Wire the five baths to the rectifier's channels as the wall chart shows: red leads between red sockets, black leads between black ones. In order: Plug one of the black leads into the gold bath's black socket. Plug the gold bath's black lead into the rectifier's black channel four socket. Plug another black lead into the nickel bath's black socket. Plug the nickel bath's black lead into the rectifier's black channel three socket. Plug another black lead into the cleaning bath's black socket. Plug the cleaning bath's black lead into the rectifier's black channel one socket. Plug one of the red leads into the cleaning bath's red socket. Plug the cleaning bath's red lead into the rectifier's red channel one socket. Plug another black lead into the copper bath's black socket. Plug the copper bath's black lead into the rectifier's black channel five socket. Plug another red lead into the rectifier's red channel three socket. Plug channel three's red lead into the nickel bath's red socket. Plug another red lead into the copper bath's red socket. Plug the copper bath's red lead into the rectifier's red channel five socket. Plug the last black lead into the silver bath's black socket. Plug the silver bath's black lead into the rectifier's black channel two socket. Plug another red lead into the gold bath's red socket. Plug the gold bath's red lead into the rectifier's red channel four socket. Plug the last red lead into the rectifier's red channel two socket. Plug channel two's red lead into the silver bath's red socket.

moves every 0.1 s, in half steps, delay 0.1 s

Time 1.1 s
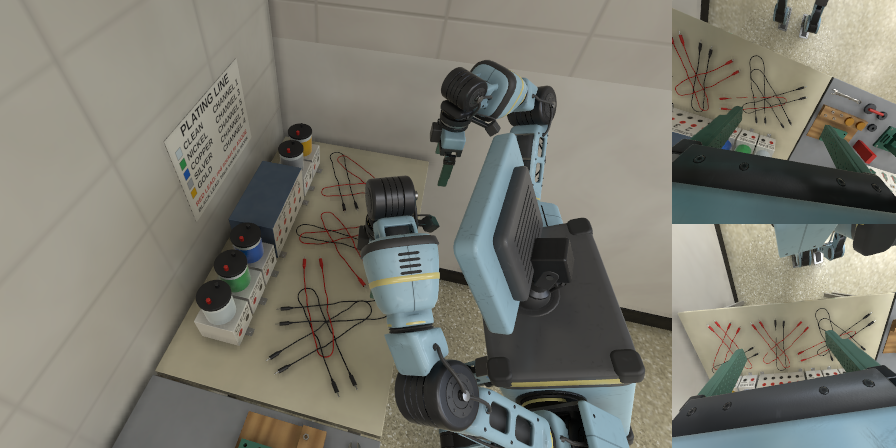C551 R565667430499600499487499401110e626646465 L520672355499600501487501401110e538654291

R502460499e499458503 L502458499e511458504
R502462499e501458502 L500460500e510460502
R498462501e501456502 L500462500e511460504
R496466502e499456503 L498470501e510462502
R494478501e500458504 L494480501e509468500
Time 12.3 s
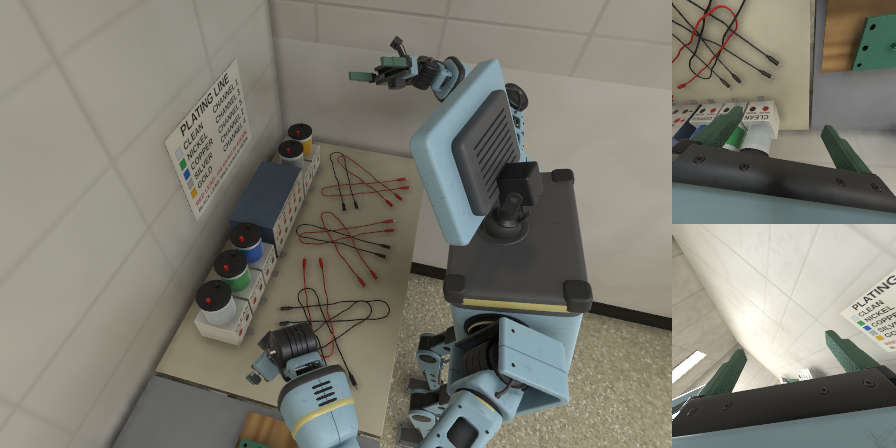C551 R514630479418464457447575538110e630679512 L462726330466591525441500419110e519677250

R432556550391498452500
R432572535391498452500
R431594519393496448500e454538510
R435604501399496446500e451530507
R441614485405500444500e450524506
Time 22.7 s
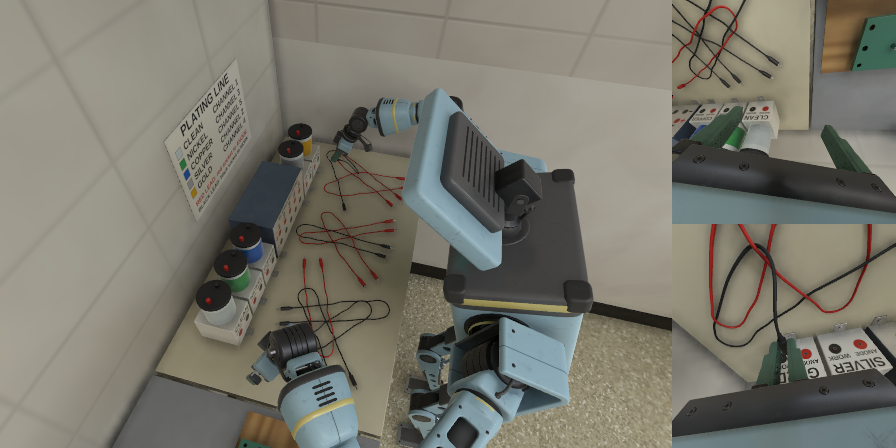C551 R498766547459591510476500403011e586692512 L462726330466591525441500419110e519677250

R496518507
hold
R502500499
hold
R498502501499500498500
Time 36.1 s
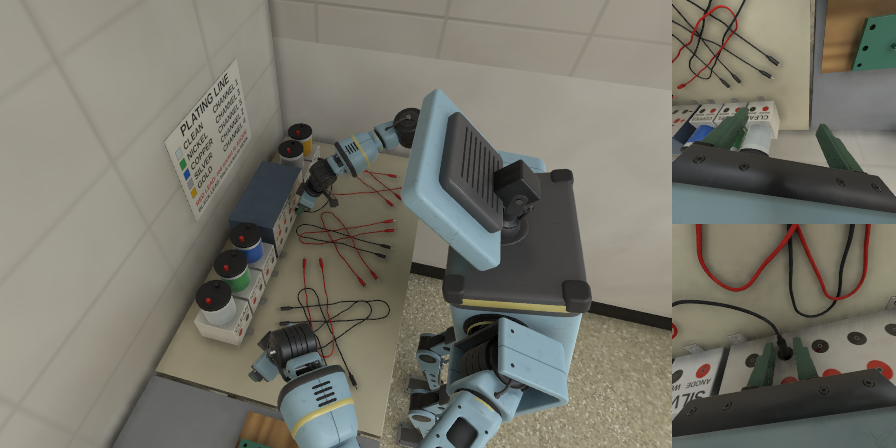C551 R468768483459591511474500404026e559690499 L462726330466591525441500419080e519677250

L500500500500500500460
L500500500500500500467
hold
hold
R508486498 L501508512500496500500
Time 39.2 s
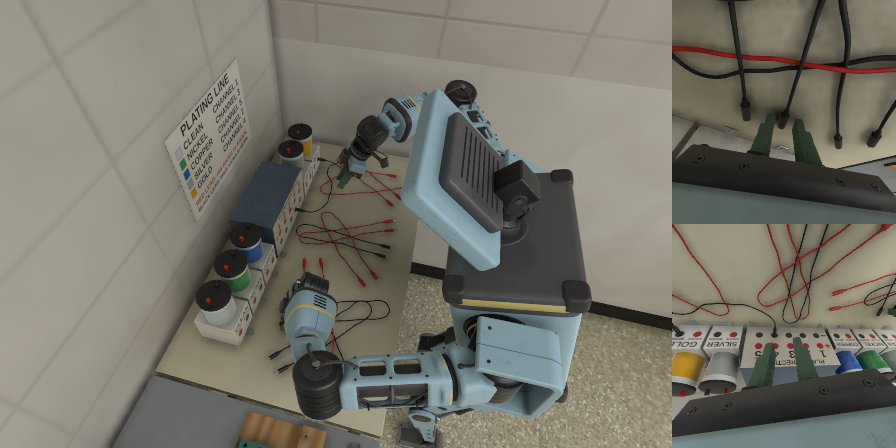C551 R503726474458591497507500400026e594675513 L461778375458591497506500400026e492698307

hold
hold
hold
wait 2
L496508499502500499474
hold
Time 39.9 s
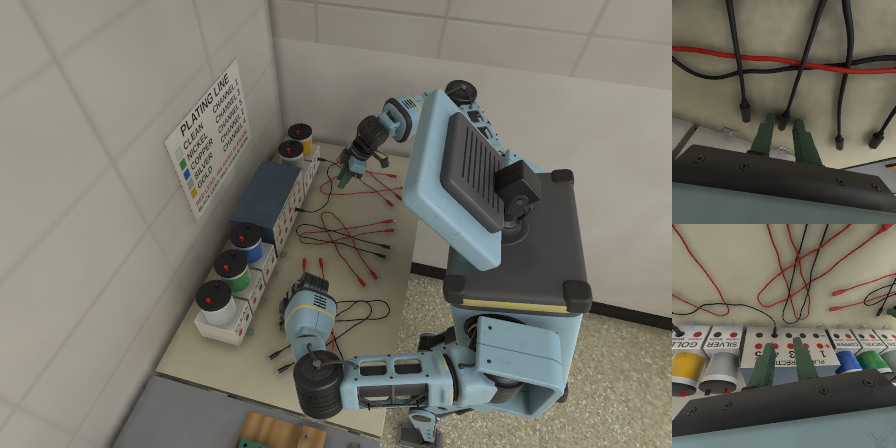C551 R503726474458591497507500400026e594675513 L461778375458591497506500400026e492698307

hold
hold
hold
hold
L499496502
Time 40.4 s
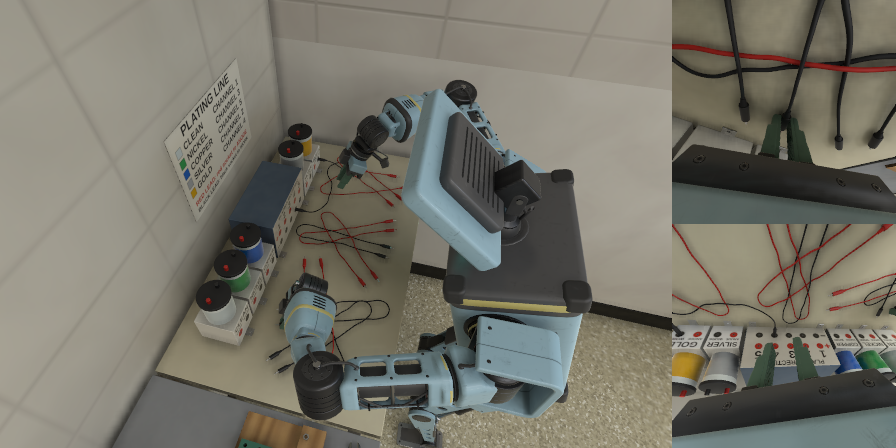C551 R503726474458591497507500400026e594675513 L461778375458591497506500400010e492698307

L497476505
L497444513500504500500e499464502
L499420525500508500500e498448509
L498418546500518500500
L497436565498528501500
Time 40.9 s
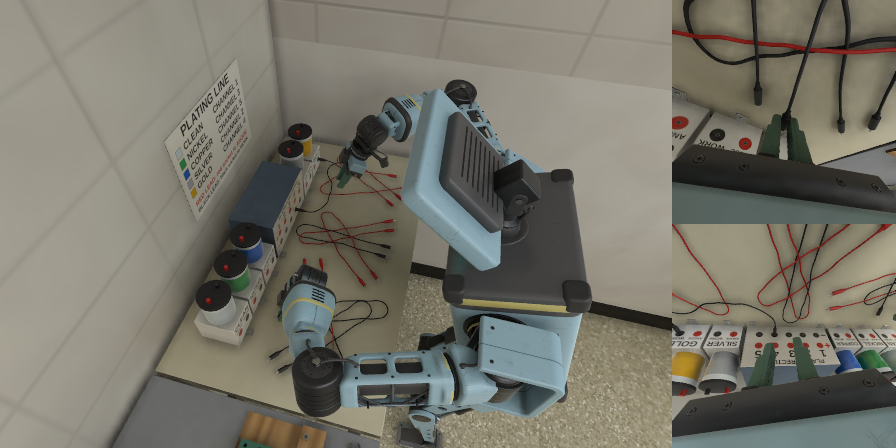C551 R503726474458591497507500400026e594675513 L460763381458591501499501400010e492689308

L492466577498532501500
L487510579500534500500
L486544562502526499500e503526547
L489558536
L492548517501504502500
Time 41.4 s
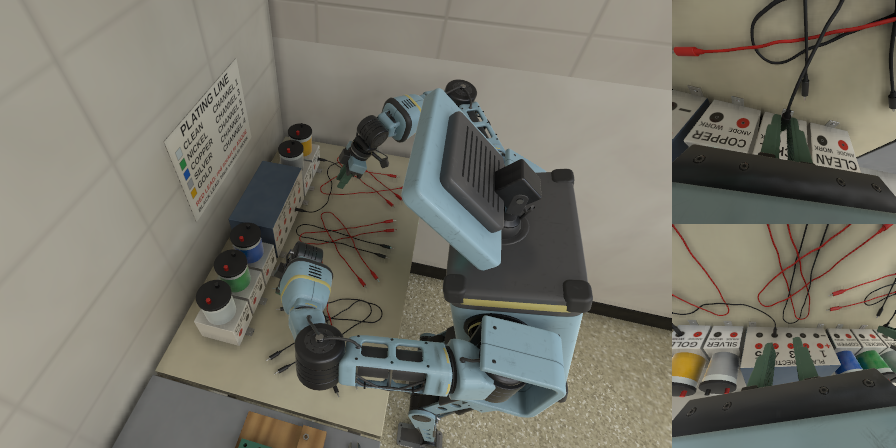C551 R503726475458591497507500400026e594675513 L457766398459591510475500403010e492692320

L497528505
L498510501500500500500
hold
L500500500
hold
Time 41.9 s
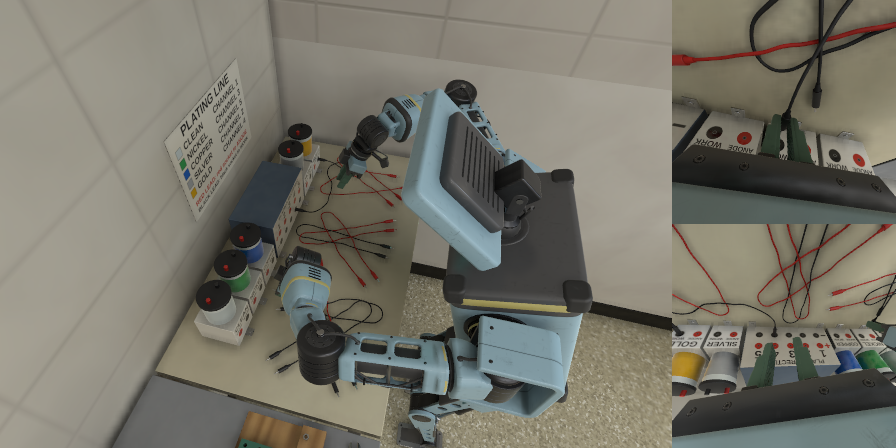C551 R503726474458591497507500400026e594675513 L457770398459591511475500403010e493695322

hold
L484494502501500502500
L468490505501500504500
R500500500 L465492508
L469498507
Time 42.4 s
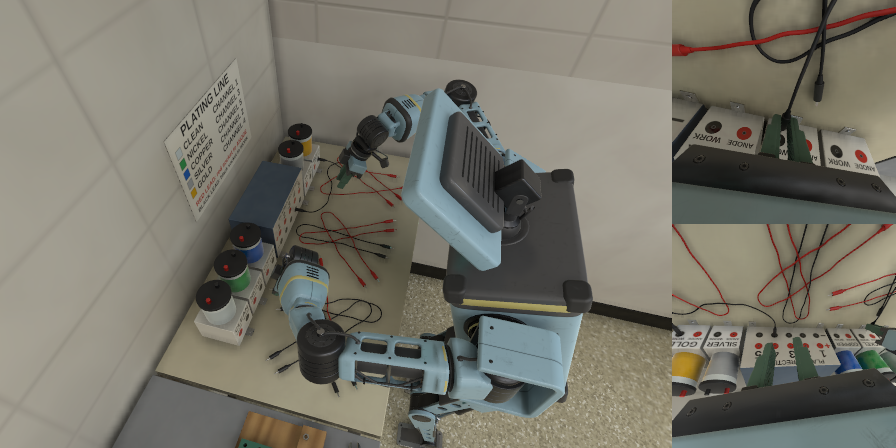C551 R503726474458591497507500400026e594675513 L452768399458590511475500403010e493695323

L475500507
L483500505
L488500503
L488500503
hold
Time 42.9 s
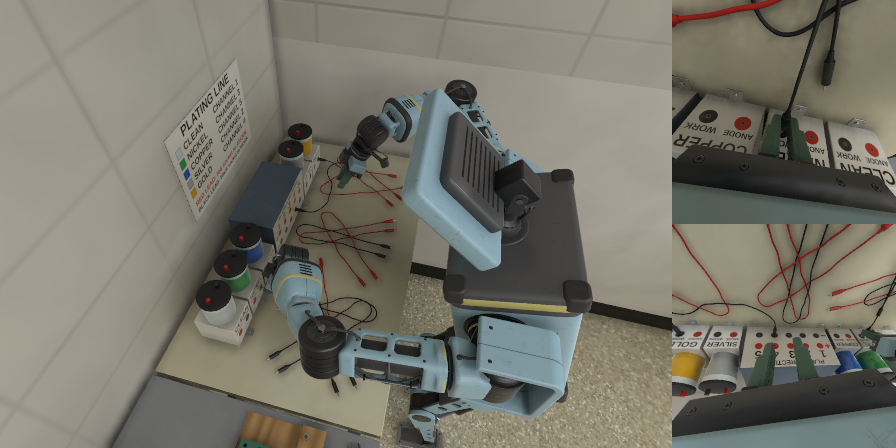C551 R503726474458591497507500400026e594675513 L447769400458590511475500403010e493696325

hold
L495498504
hold
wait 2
L487498504
L478500504
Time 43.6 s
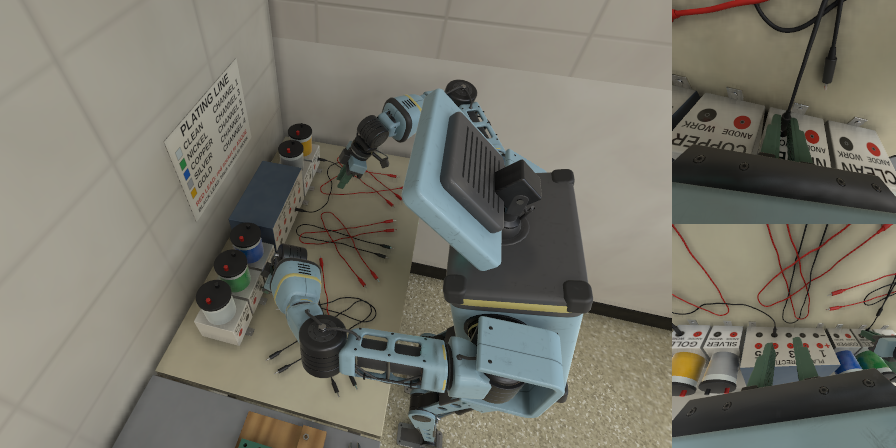C551 R503726474458591497507500400026e594675513 L446769400458590511475500403010e493696326

L476500505
L474498505
hold
L487498504
L496498501e499490496
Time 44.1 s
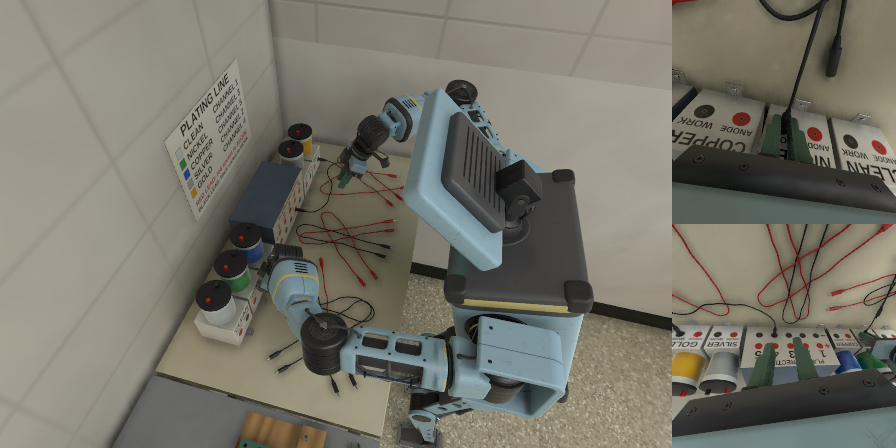C551 R503726474458591497507500400026e594675513 L445769401459591510475500403010e494697327

L506498498
L508498498
hold
hold
L506498498500500500515
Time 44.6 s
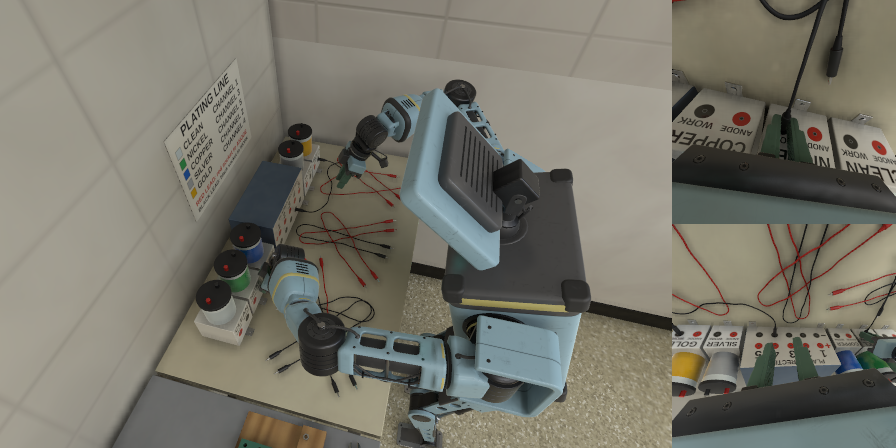C551 R503726475458591497507500400026e594675513 L445769401457590511475500403010e493696326

hold
hold
hold
R497502497 L501498498
R492508477 L511476489
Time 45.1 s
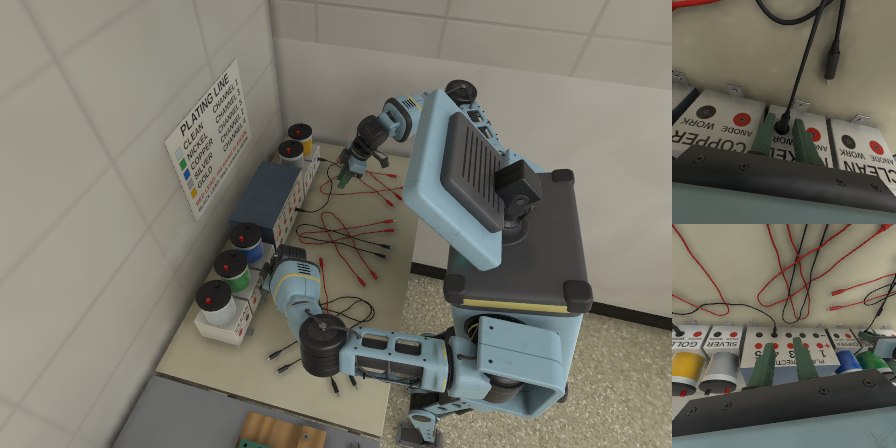C551 R503726474458591497507500400026e594675513 L446769400457590511475500403025e493696326

R483518453 L524448475
R473528425 L531428448499504498500
R465536406 L532424420499508498500e494442404
R461538399 L529426403499514498500e503442385
R461538399500498500500 L527432395499518498500e514454378
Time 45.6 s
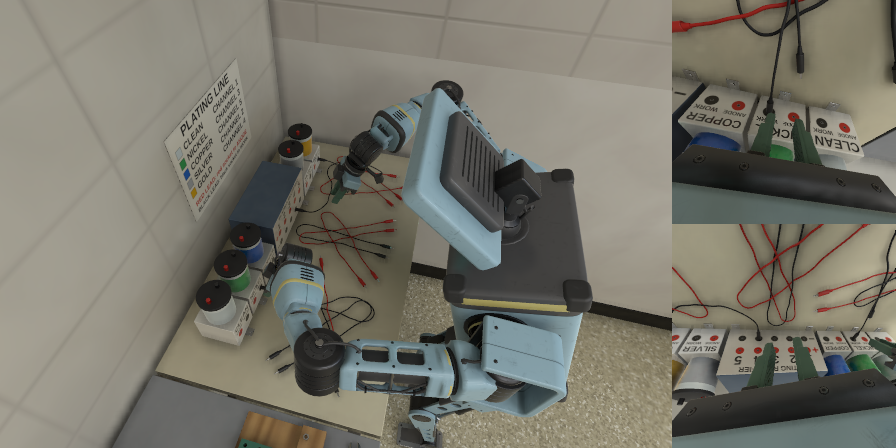C551 R495734454458591498507501400026e575673507 L453751385458590514469500405025e492683305

R461540399 L524438392499518498500e525464375
R461542399 L521444388498518499500e536472376
R459542399 L516446386498520499500e547478377
R460544401 L515450382499520496500e556486381
R460544401498498501500 L515452382499520496500e565494384
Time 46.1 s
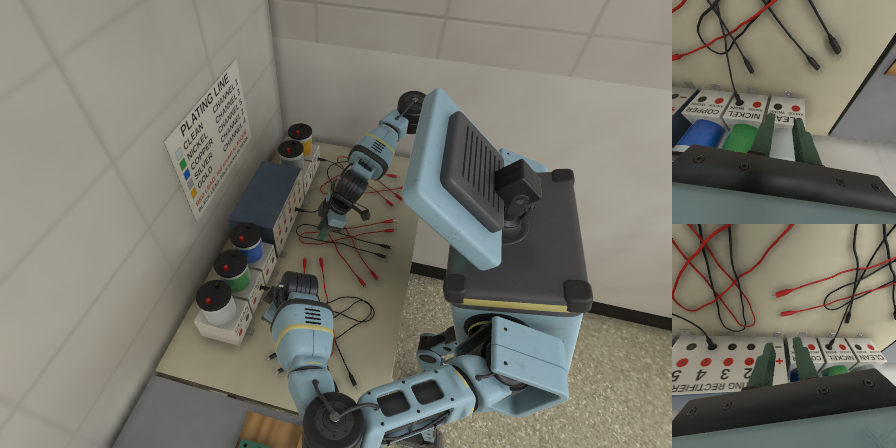C551 R484746427458591497508501400026e550675489 L459735355462590520453500412025e503676271

R460544401 L513454384499522498500e572502393
R460544403 L511462397499518498500e567508413
R460548403 L507472415499510498500e555510437
R457550406 L502484449e534502466
R457554412 L500494479498502501500e513500488
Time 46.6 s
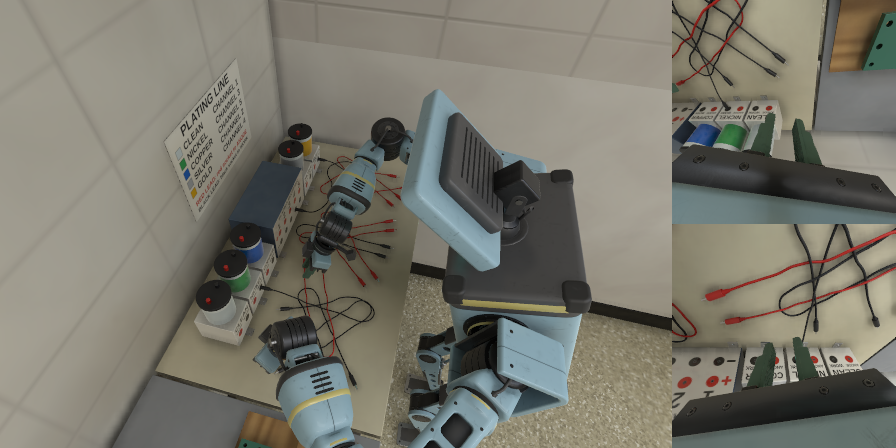C551 R473758400458591497509500400026e533684466 L462726331465590525442501418025e518677251

R462554432
R468550453
R479530477
R492514492
hold
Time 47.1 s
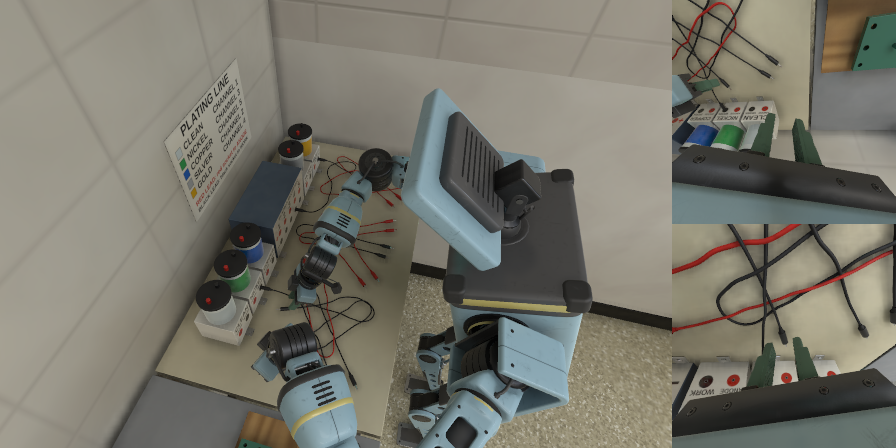C551 R466769389458591497509500400026e528693452 L462726330465591525442500419025e518677251

hold
R501500502 L500500500
hold
R498502501
R488516501
R478532502
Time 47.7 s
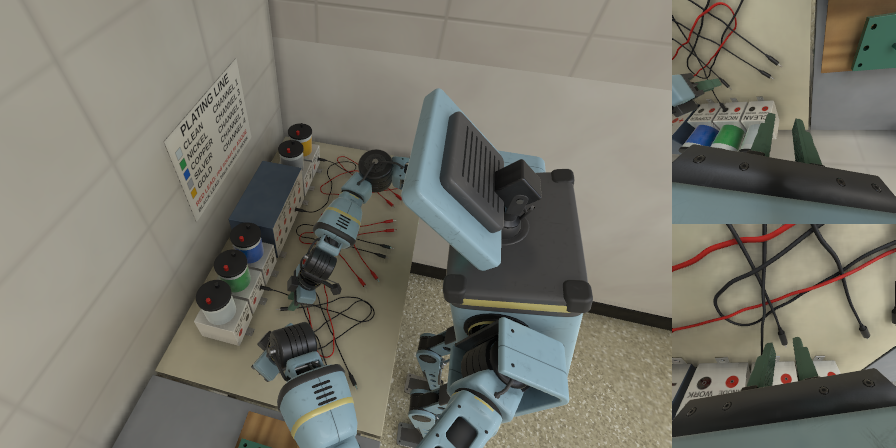C551 R466769389458591496509500400026e528694452 L462726330465591525442500419025e518677251

R473540501
R475538501e496522478
R485528500
R492512500
hold
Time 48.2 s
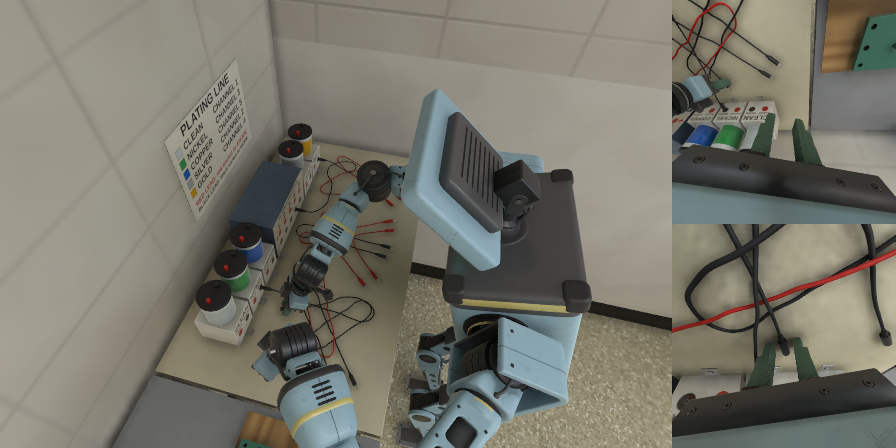C551 R461777389458591497509500400026e528699448 L462726330465591525442500419025e518678251

hold
hold
R496506501498500501474
hold
hold
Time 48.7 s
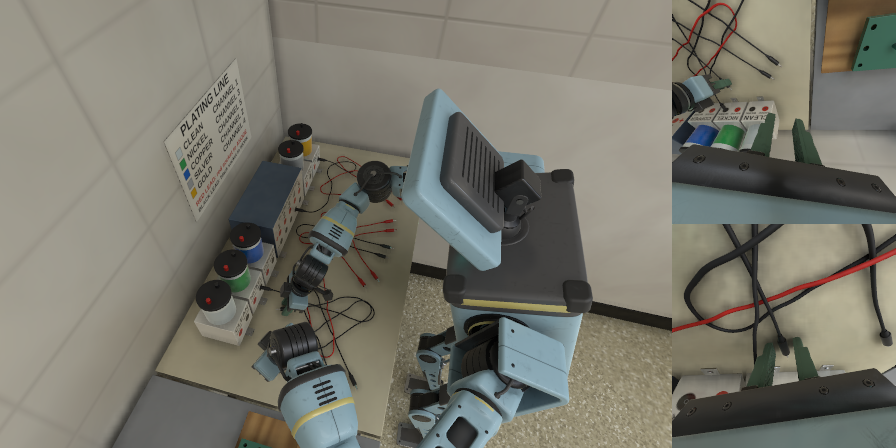C551 R460777390458591497508500400012e528699448 L462726330465591525442500419025e518678251

hold
hold
hold
R508492498
R523472502
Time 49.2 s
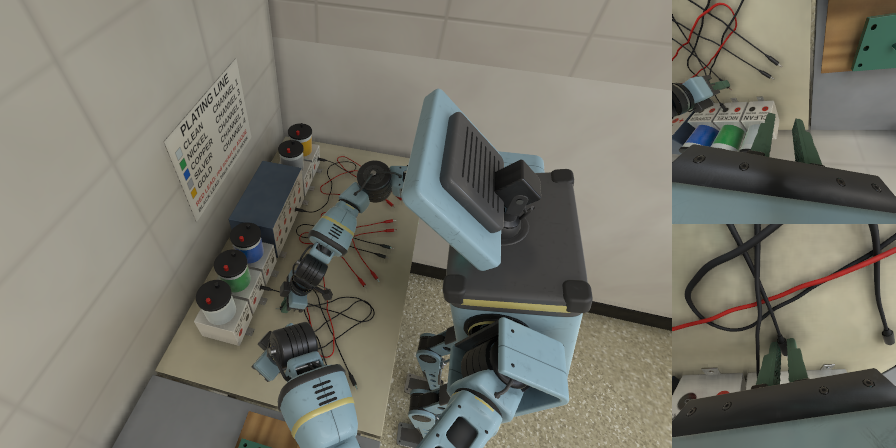C551 R461777390458591496509500400011e528699448 L462726330465591525442500419025e518678250

R536446525
R547432555e519442574
R544434583502504499500
R537446602502508499500
R530462614499514498500e547466593
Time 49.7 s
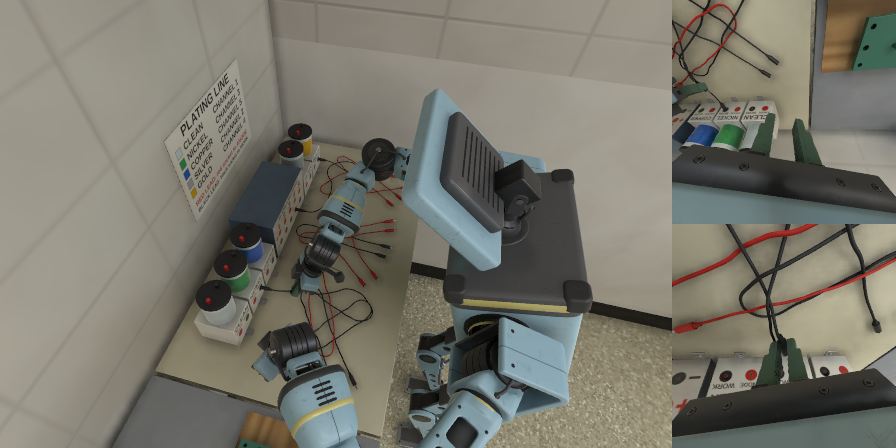C551 R471762406457590498506500400011e534686468 L462726330465591525442500419025e518677251

R521470621499518498500e551472587
R516478622501518498500e553480579
R512486623502518499500e555488572
R510494624500520500500e558494565
R506504625500520500500e555500557
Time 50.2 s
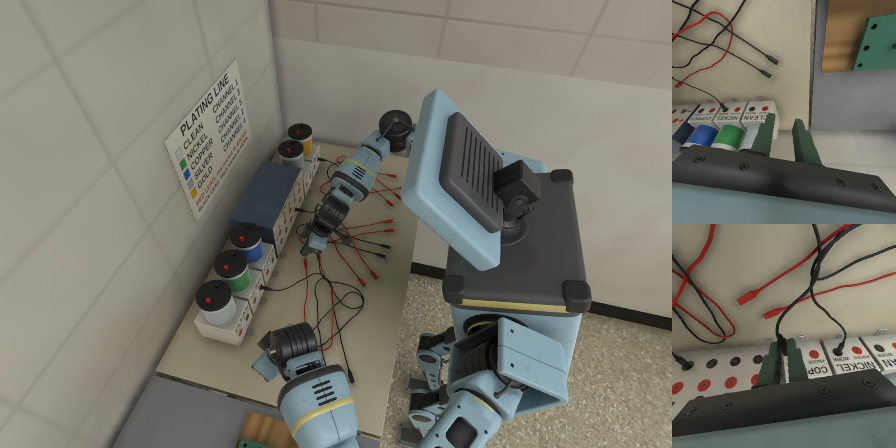C551 R476756439458591504489500401011e549682489 L462726330465590525442500419025e518677250

R503516622502520499500e548506547
R500530618502520499500e542516538
R495540601500516500500e530522527
R493554572500508500500e516528514
R495548541e505524505
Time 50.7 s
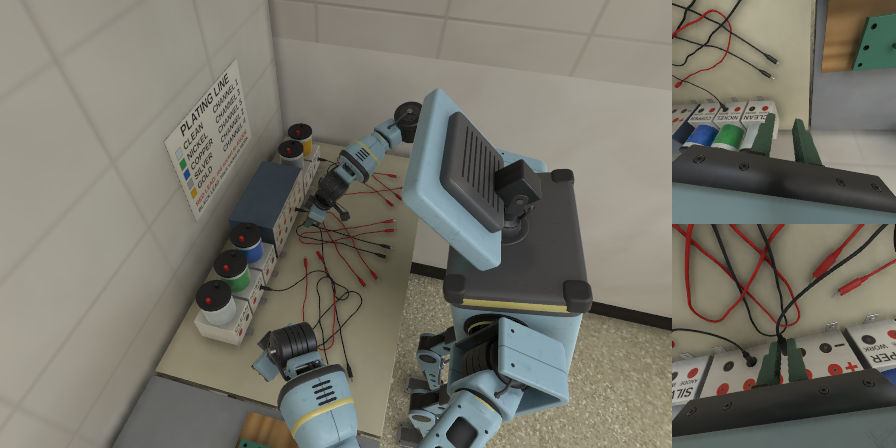C551 R476764465459591510475500403011e559686498 L462726330465591525442500419025e518677250

R496526516
R499510502
hold
hold
hold
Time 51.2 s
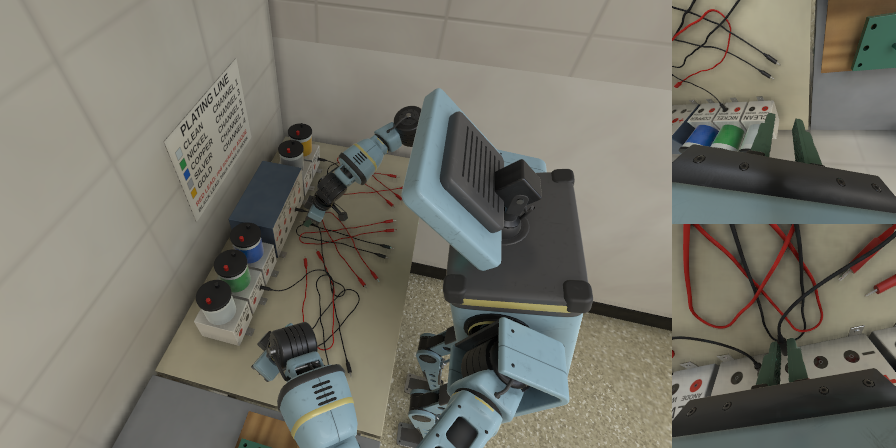C551 R475769469459591511475500403011e558688498 L462726330465591525442500419025e518677251

R486498502
R472496506500502500500
R467498507
R469500507
R476500505
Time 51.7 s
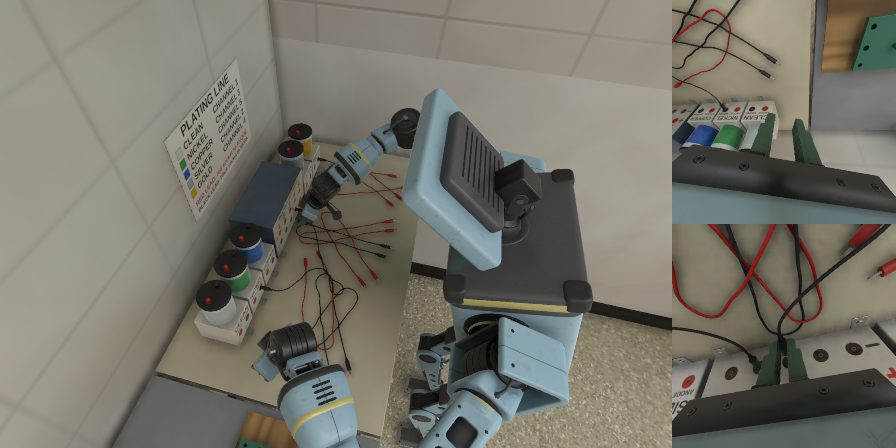C551 R469769470459591511474500404011e555689495 L462726330465591525442500419025e518677251

R485500504500500500500
R488500503
R488500503
R490502501
hold
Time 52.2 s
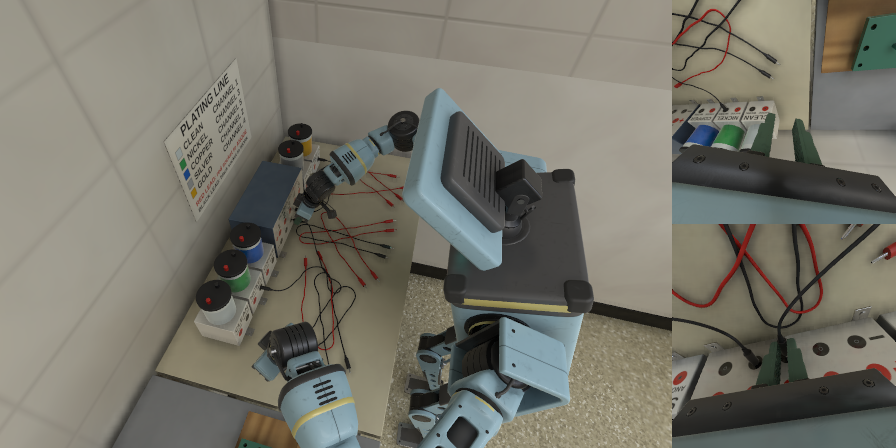C551 R466768471460591512473500404011e553690494 L462726330465591525442500419025e518677251

hold
hold
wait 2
R488500503
R481500505
R477500506
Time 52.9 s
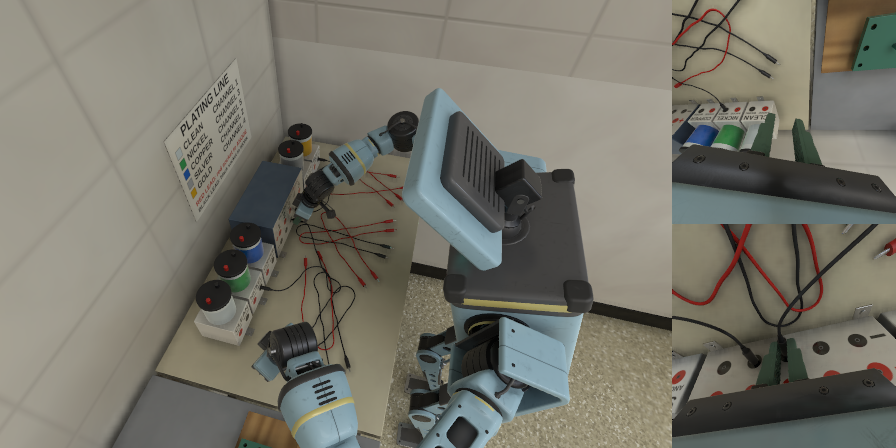C551 R465768471460591511474500404011e552690493 L462726330465590525442500419025e518677251

R475500507
R479500506
R485500504
R492500502
R502500499e506490507
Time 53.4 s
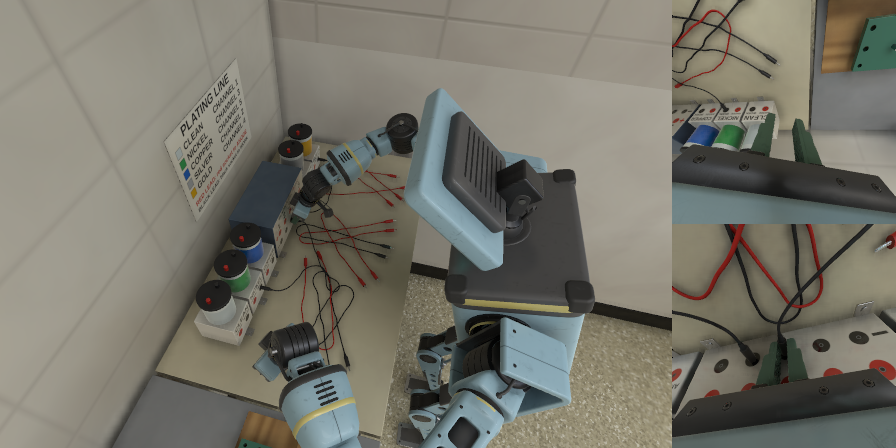C551 R464768471461591511474501404011e552690492 L462726330465590525442500419025e518677251

R504500499
hold
hold
hold
R504500499500500500515
